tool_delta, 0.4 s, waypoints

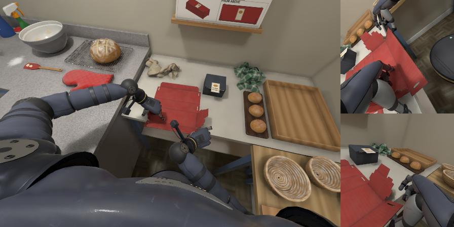R 142 602 250, 10 87 49, 93 -26 27, 38, tips 13 10 114, 15 83 114, 6 43 74, -10 40 66, -21 39 60. L -92 620 343, -9 100 2, -98 -9 20, 73, tips 15 12 123, 15 -108 123, 6 -44 74, -10 -40 66, -21 -39 59. Base. Camera 636, 0 86 51, 100 0 0

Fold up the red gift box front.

R510505496509501498532t506478509i501523510m500500500r500500500l500500500 L501501504498501500499t500501500i501497498m500500500r500500500l501500500 B500500500
